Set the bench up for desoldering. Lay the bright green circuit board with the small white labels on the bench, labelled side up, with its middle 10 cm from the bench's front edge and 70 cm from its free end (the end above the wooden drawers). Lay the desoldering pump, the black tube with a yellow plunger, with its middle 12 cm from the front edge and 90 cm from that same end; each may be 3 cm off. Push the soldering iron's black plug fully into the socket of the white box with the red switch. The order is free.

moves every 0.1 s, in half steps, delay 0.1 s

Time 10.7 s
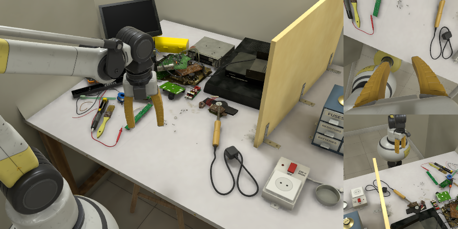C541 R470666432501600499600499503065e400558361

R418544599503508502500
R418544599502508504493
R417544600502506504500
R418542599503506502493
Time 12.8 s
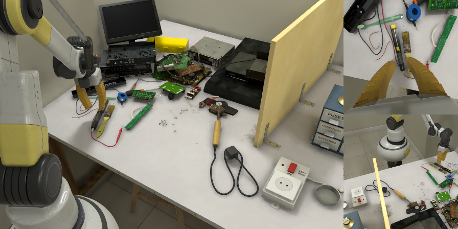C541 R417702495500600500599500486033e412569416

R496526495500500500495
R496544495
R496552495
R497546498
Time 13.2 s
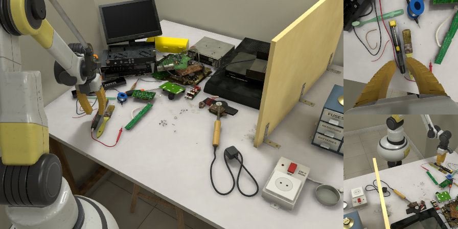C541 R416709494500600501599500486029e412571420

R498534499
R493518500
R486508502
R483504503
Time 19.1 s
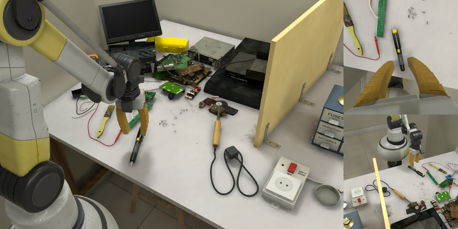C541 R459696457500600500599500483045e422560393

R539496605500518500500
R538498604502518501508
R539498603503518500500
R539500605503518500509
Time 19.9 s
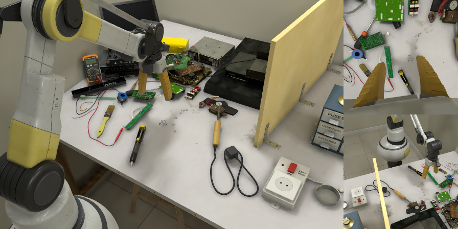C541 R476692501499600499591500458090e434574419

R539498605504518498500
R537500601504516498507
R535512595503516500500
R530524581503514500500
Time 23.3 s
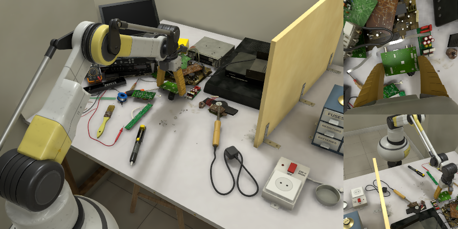C541 R489714534500600500581500441092e445606444

R500430500
R500436500
R500458500
R500482500
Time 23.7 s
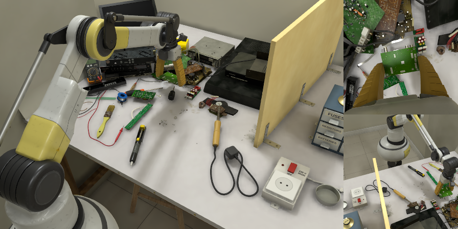C541 R489701534500600500581500441092e444600441

hold
R500500500
hold
R500500497
R502500484
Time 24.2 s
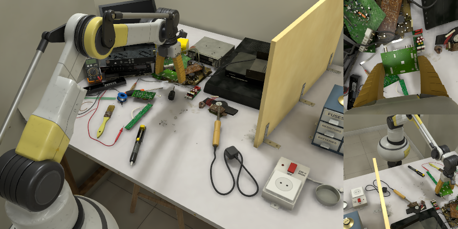C541 R489699534500600500581500441092e443599441

R503498465
R504498436
R505498412
R504498399
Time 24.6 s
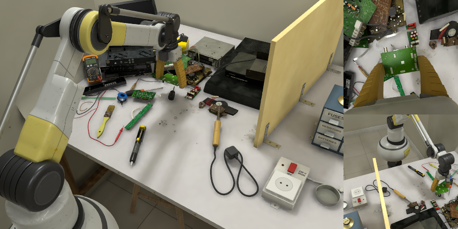C541 R489699524500600501581500441092e443593436

R506498393
R506498390
R507498389
R507498389
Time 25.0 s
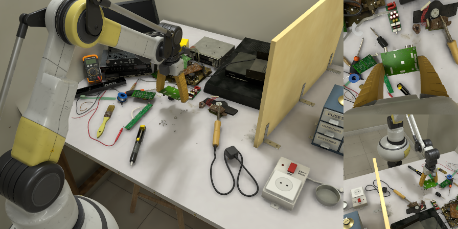C541 R491698501500600501581500441092e442581424

R507498391
R507498389
R506498390
R506498390
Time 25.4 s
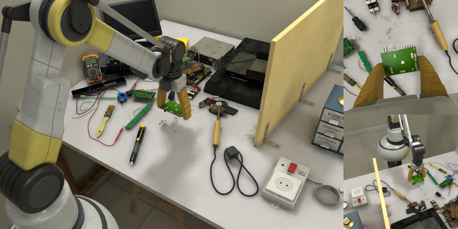C541 R492698477500600501581500441092e440572411

R507498391
R507498389
R508498390
R507498389
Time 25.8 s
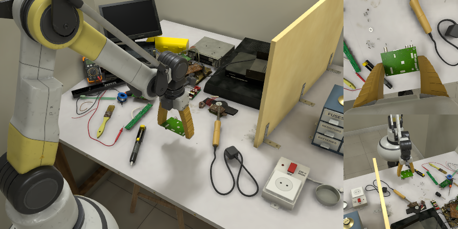C541 R493698454500600501581501441092e437566399

R508500390
R508504394
R506512403
R505540432
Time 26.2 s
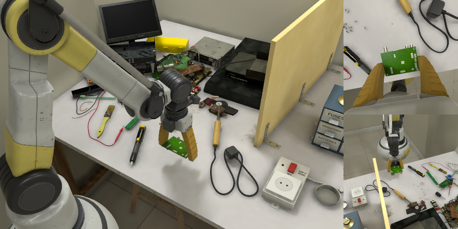C541 R495698430500600501581501441092e435562389

R504564464
R505568486
R502552497
R500538500
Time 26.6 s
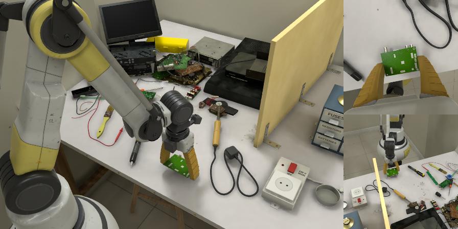C541 R495711423500600500581500441092e443566391

R499524502500500500517
R499512502
hold
hold
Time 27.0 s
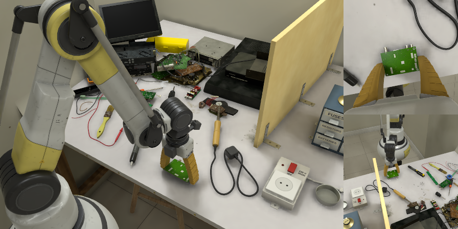C541 R495715423501600500581500441096e449569395

hold
hold
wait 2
R500486500
R501470498
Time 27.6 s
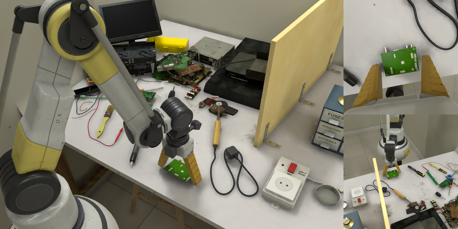C541 R495715423500600500581500441111e449569395

R501444498
R504424501500498500497
R517422507500492500500
R535432516500484500483
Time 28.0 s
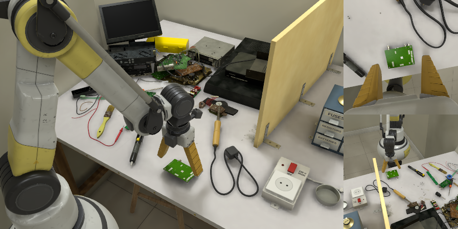C541 R496702423500600500581500442111e439563388

R554456522500466500500
R563476526501448498487
R575488530501440498500
R584490534500438500486
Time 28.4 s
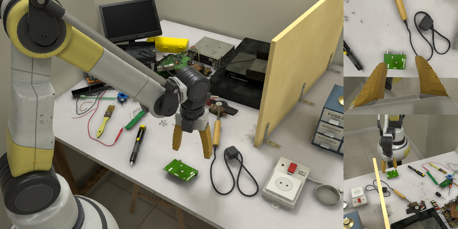C541 R508693428500600500595500468081e437562386

R588492535500438500500
R586494535500440497485
R586494535501438496500
R580498533501440498493
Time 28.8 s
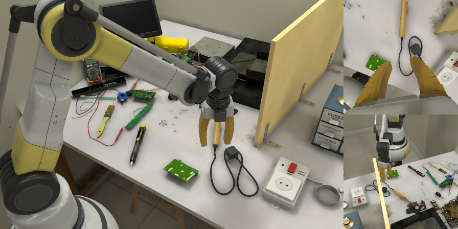C541 R527691436500600499599501514054e448568392

R564510524501452498500
R547522520501468498500
R526526512501484498500
R509526504
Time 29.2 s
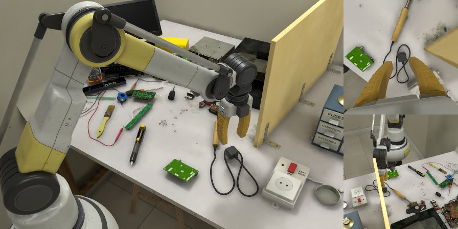C541 R539694441499600500590501544048e458574397

R502516501
R500506500
hold
hold
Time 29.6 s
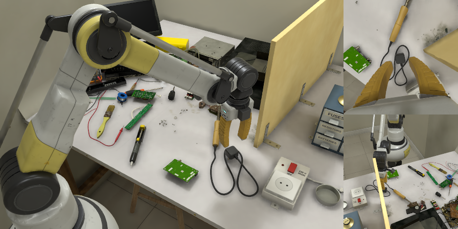C541 R540697441500600500589500545048e460576398

R500502500
hold
R500500500
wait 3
R500520497
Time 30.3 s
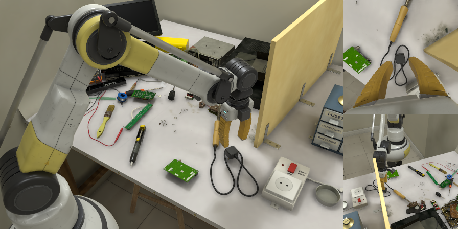C541 R540697441500600500590500545048e460576398

R498538496
R500548497500500497500
R500550497
R500546500500500500500
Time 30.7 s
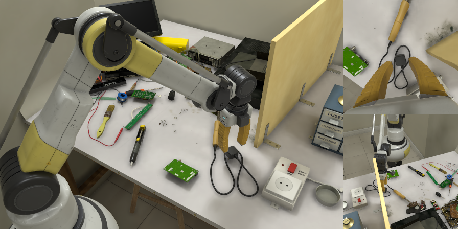C541 R540704440501600500590499545048e463579399

R502538501
R500522500
hold
hold
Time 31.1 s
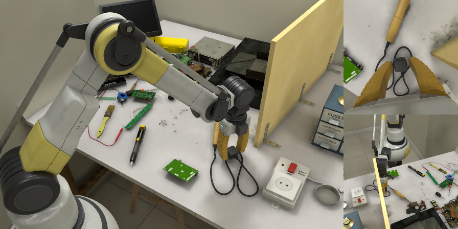C541 R540712440501600500590499545048e466583401

R500498500500500500460
R500500500500500500460
R500500500500500500460
R502500501500500500460
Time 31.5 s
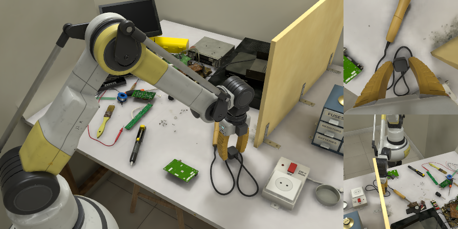C541 R540712440501600500590499545039e466583401

R500500500500500500490
R500502500500500500490
R500502500500500500490
R500502500500500500490
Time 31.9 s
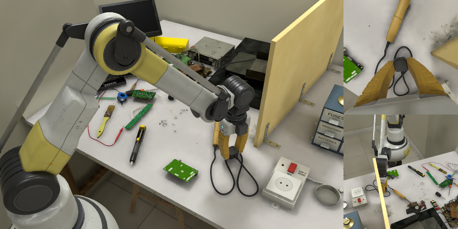C541 R540712440501600500590499545033e466583401

hold
hold
R500502500500500500490
R500502500500500500490
R500502500500500500490
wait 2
R500490500500506500500
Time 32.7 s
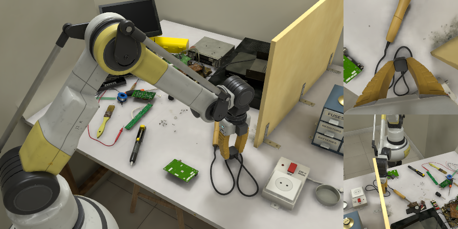C541 R540712440501600500590499545033e466583401

R500474500500512500500
R500448500500520500500
R500426500500530500500
R504418495500534500500
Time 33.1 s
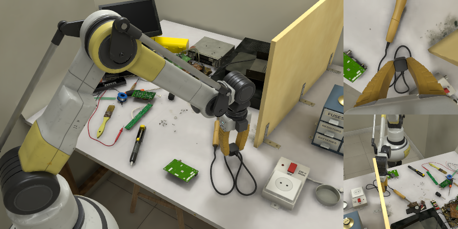C541 R540706440501600500593499537033e463580400

R509424487500536500500
R522442476500538500500
R536464464500538500500
R550484452500536500500
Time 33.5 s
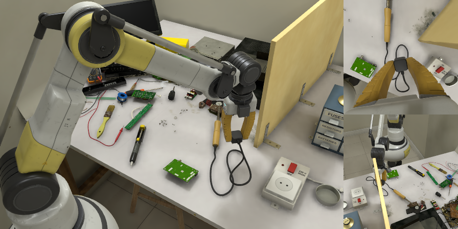C541 R542690438500600500599500510033e458574395

R558496441500538500500
R562502436500538500500
R564504435498536499500
R564504435498536499500
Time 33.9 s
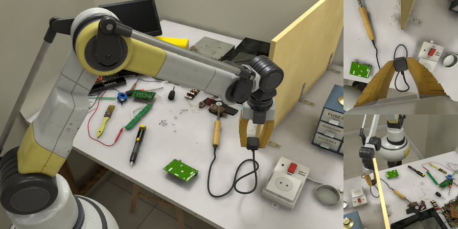C541 R554688426500600500598500482033e463576391

R563502437500536497500
R559502439500536497500
R556502444498532499500
R543502457500524500500
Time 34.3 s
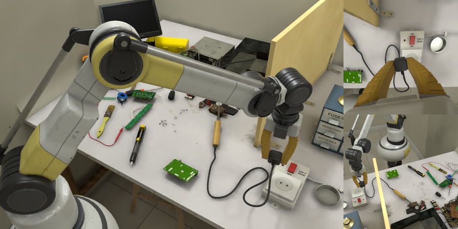C541 R568688412500600500590500456033e470581387

R526500474500516500500
R510500490
R504500495498502499500
hold
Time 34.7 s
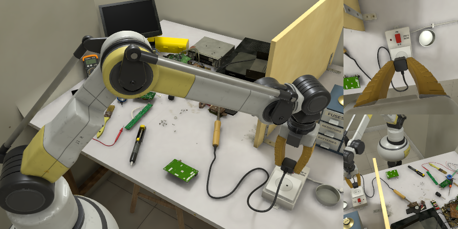C541 R574689406500600500583500445033e475585384

hold
hold
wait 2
R500516497
R498534493
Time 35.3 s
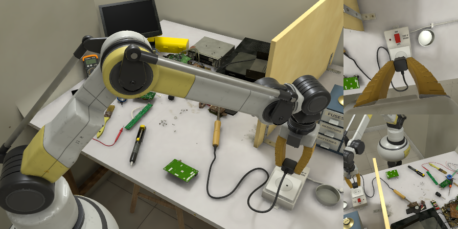C541 R574689406500600500583500445033e474585384

R498546493500502500500
R498550496
R500538500
R500526500
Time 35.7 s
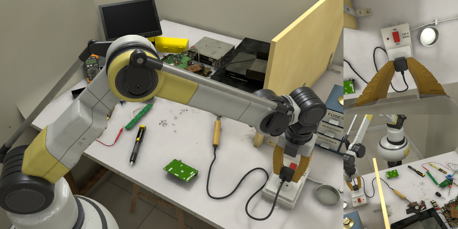C541 R574698404500600500583500444033e477587384

R498522499
R500524500
R500528500
R500532500
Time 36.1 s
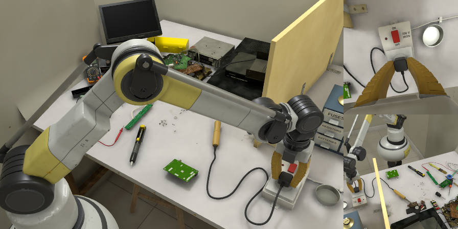C541 R574703404500600500583500444033e479590385

R500532500
R500534500500500500490
R500522500500500500490
R500504500499500502490
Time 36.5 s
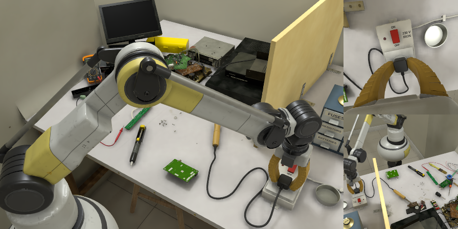C541 R574707404501600500583499444035e481591385

R500494500500500503490
R500490500502500501490
R500492500500500500490
R500494500500500500490
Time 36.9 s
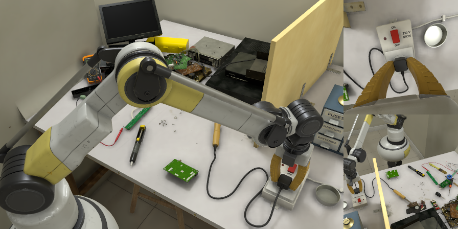C541 R574706404500600500583500444034e480591385

R500494500500500500490
R500496500500500500490
R500496500500500500490
R500496500500500500490
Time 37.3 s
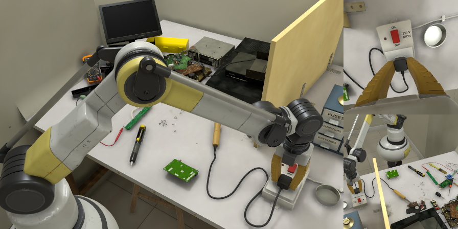C541 R574705404500600500583500444033e480591385

hold
hold
R500496500500500500523
hold
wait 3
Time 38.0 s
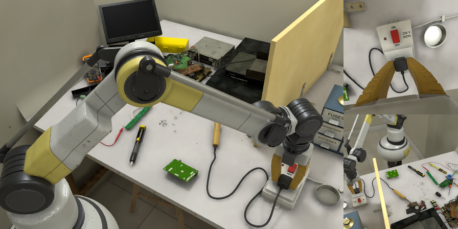C541 R574705404500600500583500444035e480591385

hold
R500492500
R500474500
R496444499500500500511
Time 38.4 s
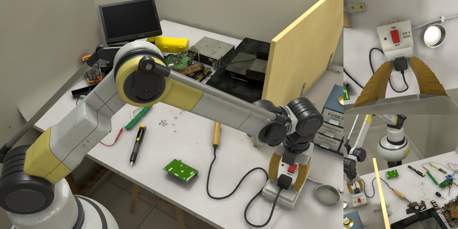C541 R574704404500600500583500444052e480590385

R491414499
R481396496500500500540
R470394493500500500540
R469410492501500498540
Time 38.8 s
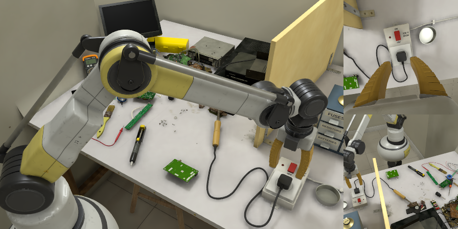C541 R572687404500600500583500444065e472582383

R476434492501500498520
R488464496
R496486499
hold
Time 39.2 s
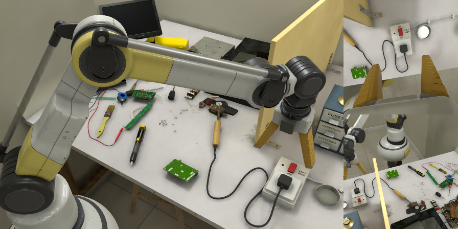C541 R567673403501600500583500444111e464575381

hold
hold
hold
hold
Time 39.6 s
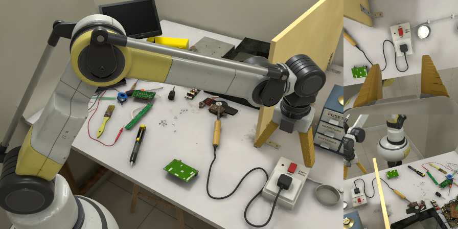C541 R566672403501600500583500444111e463575381

hold
hold
hold
hold
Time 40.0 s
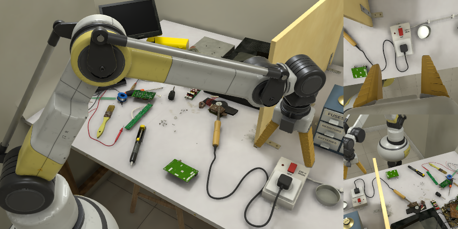C541 R567672403501600500583500444111e463575381

done
